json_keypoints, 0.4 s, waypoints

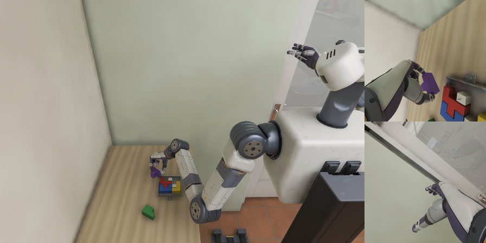R 550 -94 690, 61 79 7, 79 -61 2, 96, tips 15 -12 123, 21 106 124, 4 106 125, -13 107 122, -28 104 102. L 352 558 97, -32 28 -91, -66 -75 0, 39, tips 15 -10 125, 15 -84 126, 6 -45 63, -10 -42 56, -22 -41 51. Camera -461 461 984, 82 -4 -57, -3 -100 2
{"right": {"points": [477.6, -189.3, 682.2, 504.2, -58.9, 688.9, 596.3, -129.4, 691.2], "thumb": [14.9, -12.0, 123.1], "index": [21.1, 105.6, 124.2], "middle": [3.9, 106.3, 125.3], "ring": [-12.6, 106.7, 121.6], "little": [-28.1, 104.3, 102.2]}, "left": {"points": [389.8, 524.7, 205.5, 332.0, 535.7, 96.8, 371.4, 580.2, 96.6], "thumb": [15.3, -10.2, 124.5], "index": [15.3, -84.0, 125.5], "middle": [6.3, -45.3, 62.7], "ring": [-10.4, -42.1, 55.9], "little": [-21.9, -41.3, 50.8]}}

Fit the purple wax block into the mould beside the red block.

{"right": {"points": [477.6, -189.6, 682.2, 504.1, -59.1, 688.9, 596.3, -129.6, 691.1]}, "left": {"points": [407.0, 510.6, 204.5, 351.2, 502.6, 96.3, 362.7, 545.1, 96.2], "thumb": [16.2, -32.7, 121.5], "index": [17.1, -62.1, 122.6], "middle": [6.4, -45.0, 62.9], "ring": [-10.6, -42.4, 55.7], "little": [-21.5, -41.3, 50.7]}}
